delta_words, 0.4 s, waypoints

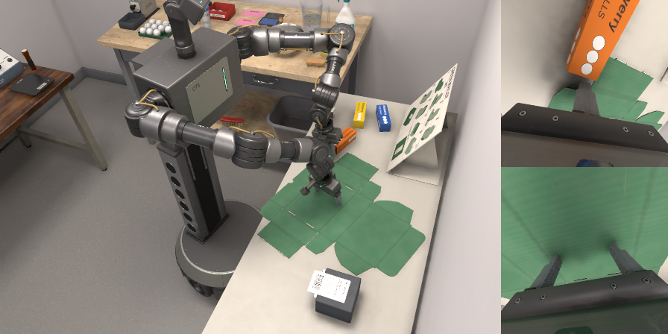R 160 1275 1050, 17 97 17, -71 0 71, 90. L 203 1263 1258, 22 96 -14, 80 -26 -54, 0. Base. Camera 1292, -8 72 69, 99 11 0

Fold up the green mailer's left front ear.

R down 10 tipaway 0 open 1 L left 1 up 24 near 3 tipnear 2 tipleft 2 B500500500
